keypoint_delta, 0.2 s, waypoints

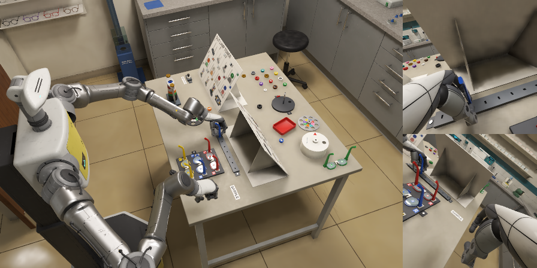R -53 1148 677, 0 100 0, 91 0 42, 12, tips 16 31 122, 18 71 123, 7 46 80, -11 43 71. L 18 1272 1137, 14 93 -35, -93 0 -37, 0, tips 18 -39 122, 19 -62 124, 7 -47 76, -11 -44 68. Base. Camera 1298, -5 74 67, 100 7 0

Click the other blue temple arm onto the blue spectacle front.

R500500500496500498504500502t500501500i500500500m500500500r500500500 L500500500t500491497i501509496m500500498r500500497 B500500500
